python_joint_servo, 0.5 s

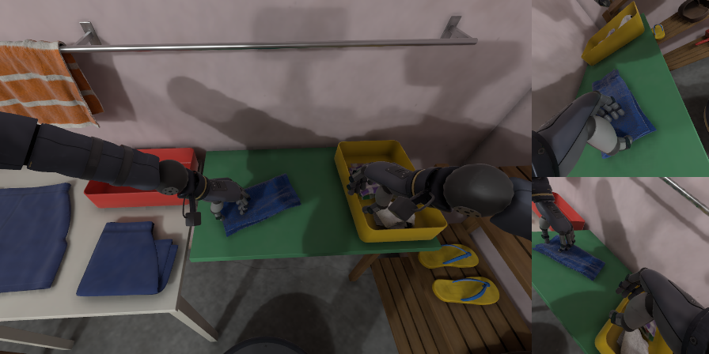R joints 44 76 -54 137 50 -53 45, 436 -210 973, 10 13 -99, 91 38 14, 33, tips 15 23 124, 21 71 125, 4 71 125, -12 72 122, -28 74 110. L joints 100 35 -138 106 76 -10 13, 480 94 841, 1 -2 -100, -41 91 -2, 42, tips 15 -19 124, 21 -75 125, 4 -76 125, -12 -76 121, -27 -78 109. Torso joints 709. Base. Head 0 50. Camera 127 1 1416, 64 0 -76, 0 -100 0
right.servo_j([0.770, 1.323, -0.949, 2.390, 0.878, -0.921, 0.783])
right.gripper.move(0.033)
right.move_thumb(0.015, 0.023, 0.124)
right.move_index(0.021, 0.071, 0.125)
right.move_middle(0.004, 0.071, 0.125)
right.move_ring(-0.012, 0.072, 0.122)
right.move_little(-0.028, 0.074, 0.110)
left.servo_j([1.748, 0.610, -2.405, 1.846, 1.320, -0.167, 0.227])
left.gripper.move(0.042)
left.move_thumb(0.015, -0.019, 0.124)
left.move_index(0.021, -0.075, 0.125)
left.move_middle(0.004, -0.076, 0.125)
left.move_ring(-0.012, -0.076, 0.121)
left.move_little(-0.027, -0.078, 0.109)
torso.move(0.709)
base.move(0.000, 0.000, 0.000)
head.move(0.000, 0.871)

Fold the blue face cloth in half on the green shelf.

right.servo_j([0.771, 1.321, -0.949, 2.388, 0.880, -0.922, 0.781])
right.move_ring(-0.012, 0.073, 0.122)
left.servo_j([1.734, 0.605, -2.401, 1.835, 1.313, -0.165, 0.229])
left.move_thumb(0.015, -0.018, 0.124)
left.move_index(0.021, -0.076, 0.125)
left.move_ring(-0.012, -0.077, 0.121)
left.move_little(-0.027, -0.079, 0.109)
